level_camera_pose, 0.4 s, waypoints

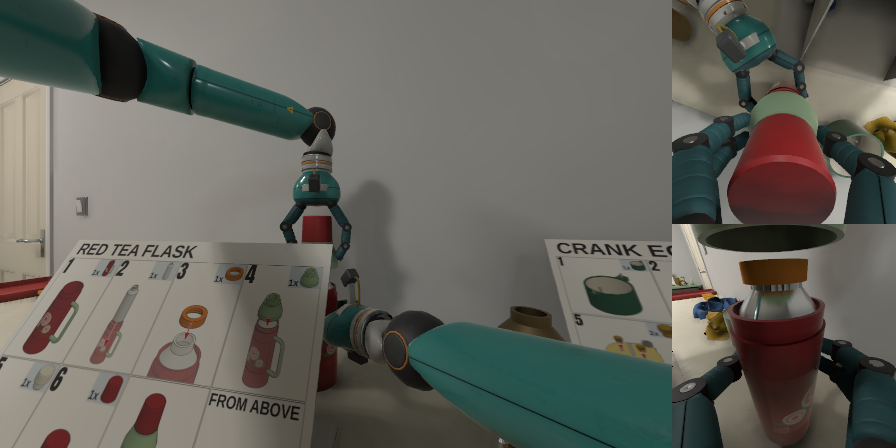R -32 175 431, -50 20 84, 86 -1 52, 70, tips 0 -47 145, 12 40 146, -12 40 146. L -37 52 432, 0 100 0, -100 0 2, 69, tips 0 43 145, 12 -43 147, -12 -43 146. Base. Head 41 0. Camera 291, 0 0 100, 100 0 0
R492544358450520584586499552070t500500500i500500500m500500500 L491513358500600500400500502069t500500500i500500500m500500500 B500500500 E500500

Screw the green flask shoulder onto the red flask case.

R492544358451521584586499551056t500532495i500475494m500475494 L491518358500600499400500503054t500470493i500525496m500525496
